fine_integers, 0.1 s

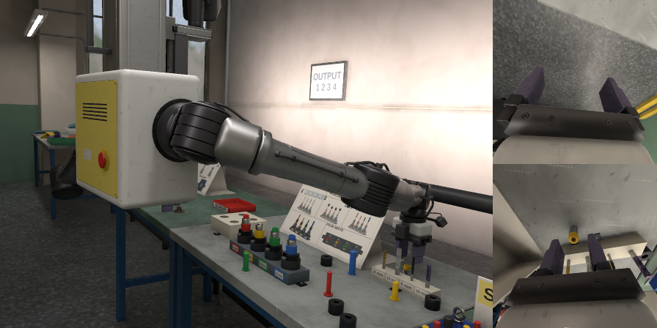R 675 -324 67, 0 0 -100, -17 -99 0, 42. L 257 369 118, 0 0 -100, 0 -100 0, 94. Base. Camera -395 -918 458, 62 78 -13, 78 -62 4
67514,-32358,6679,31298,-2623,-10,4192,25667,36862,11799,31414,1,-4,9400,0,0,0

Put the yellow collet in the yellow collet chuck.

67486,-32162,5556,31296,-2621,-15,4192,25658,36863,11799,31415,3,-6,9400,5,7,0
